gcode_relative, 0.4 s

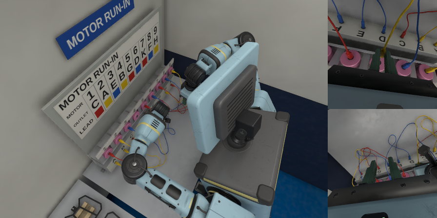R 366 -196 1142, 10 -2 -99, 15 99 0, 30. L 545 -51 1002, 49 0 -87, 0 100 0, 12. Base. Camera 186 370 1910, 28 -49 -83, -87 -49 -1

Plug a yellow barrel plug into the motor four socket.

T2 G91 G1 X16.6 Y0.3 Z2.0 A0.0 B0.0 C0.0 S0.0
